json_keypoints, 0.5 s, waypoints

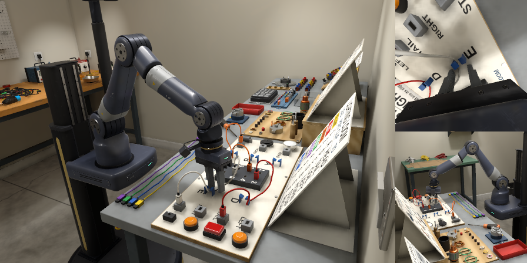R 590 -108 29, 9 -4 -100, -93 35 -10, 32. Base. Camera 924 -781 511, -46 81 -37, 88 48 -6
{"arm": {"points": [579.2, -103.8, 148.4, 614.6, -117.2, 31.6, 566.0, -98.8, 26.4]}, "base": [0.0, 0.0, 0.000]}

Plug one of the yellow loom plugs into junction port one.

{"arm": {"points": [568.0, -87.1, 247.9, 598.6, -118.8, 133.2, 548.9, -103.7, 127.7]}, "base": [0.0, -0.1, 0.000]}
